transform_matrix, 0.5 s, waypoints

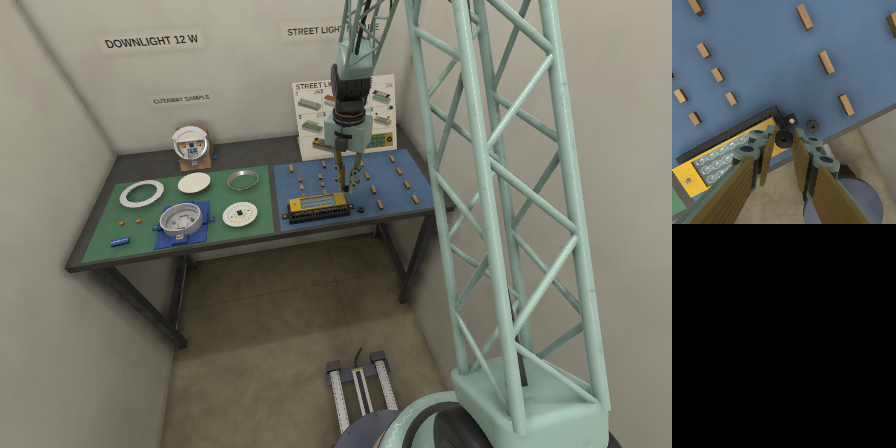R 792 -3 108, 0 0 -100, -59 -81 0, 24. Camera 57 193 755, 65 -14 -74, -21 -98 0
matrix: 0.808 -0.589 -0.002 0.792 -0.589 -0.808 -0.005 -0.003 0.001 0.005 -1.000 0.108; gripper: 0.024

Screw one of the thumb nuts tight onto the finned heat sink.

matrix: 0.978 -0.208 -0.006 0.776 -0.208 -0.978 0.001 0.021 -0.006 0.000 -1.000 0.097; gripper: 0.015
